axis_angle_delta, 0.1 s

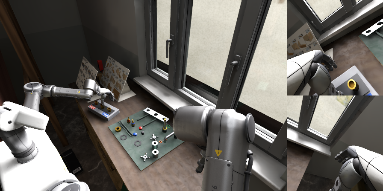R 454 -481 1224, 0 1 -100, 88 -48 0, 104, tips 9 -10 133, 25 112 135, 7 113 135, -11 113 131. L 623 433 888, 0 1 -100, -99 -12 0, 69, tips 12 -8 134, 25 -93 136, 7 -94 136, -11 -94 131. Base. Camera 101 -566 1690, 55 61 -57, 71 -70 -5

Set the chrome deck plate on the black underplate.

right position: 0.1 0.0 0.0; rotation: 0.94 0.32 0.11 0.1
left position: 3.2 -4.2 -0.1; rotation: 0.05 0.01 -1.00 0.4; gripper: 7.0; thumb: 0.0 0.0 0.0; index: 0.0 0.0 0.0; middle: 0.0 -0.1 0.0; ring: 0.0 0.0 0.0
base: 0.0 0.0 0.0
